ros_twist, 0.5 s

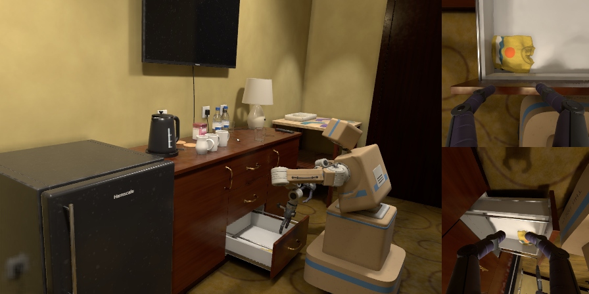R 447 -165 364, 26 51 -82, -97 14 -22, 33, tips 0 -25 146, 0 25 147. L 365 283 326, 21 1 -98, 6 -100 0, 70, tips 0 44 146, 0 -43 147. Base. Camera -396 2066 1232, 56 -80 -22, -81 -58 5

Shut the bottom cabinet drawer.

right_twist: {linear: {x: 0.000, y: 0.000, z: 0.000}, angular: {x: 0.00, y: 0.00, z: 0.00}}
right_gripper: {position: 0.033}
right_thumb: {thumb_x: 0.000, thumb_y: 0.000, thumb_z: 0.000}
right_index: {index_x: 0.000, index_y: 0.000, index_z: 0.000}
left_twist: {linear: {x: -0.068, y: -0.006, z: -0.021}, angular: {x: 0.00, y: 0.04, z: -0.06}}
left_gripper: {position: 0.070}
left_thumb: {thumb_x: 0.000, thumb_y: 0.000, thumb_z: 0.000}
left_index: {index_x: 0.000, index_y: 0.000, index_z: 0.000}
cmd_vel: {linear: {x: 0.000, y: 0.000}, angular: {z: 0.000}}
